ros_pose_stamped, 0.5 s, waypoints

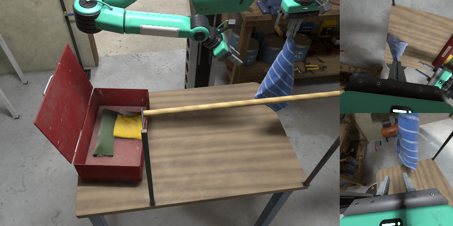R 441 -30 359, 8 74 -66, 100 -9 1, 39. L 509 110 501, 1 1 -100, 0 -100 -1, 2. Base. Camera 1270 -420 1091, -63 10 -77, 16 99 0
right_pose: {position: {x: 0.4411, y: -0.0300, z: 0.3594}, orientation: {x: -0.672, y: -0.616, z: -0.308, w: 0.272}}
right_gripper: {position: 0.0390}
left_pose: {position: {x: 0.5088, y: 0.1096, z: 0.5007}, orientation: {x: -1.000, y: 0.000, z: -0.003, w: 0.004}}
left_gripper: {position: 0.0018}
base: {forward: 0.0000, left: 0.0000, turn_left: 0.000}

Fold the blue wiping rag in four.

right_pose: {position: {x: 0.4446, y: -0.0197, z: 0.3560}, orientation: {x: -0.660, y: -0.595, z: -0.341, w: 0.308}}
left_pose: {position: {x: 0.5076, y: 0.1078, z: 0.5011}, orientation: {x: -0.997, y: -0.076, z: -0.002, w: 0.001}}
left_gripper: {position: 0.0027}
base: {forward: 0.0000, left: 0.0000, turn_left: 0.001}
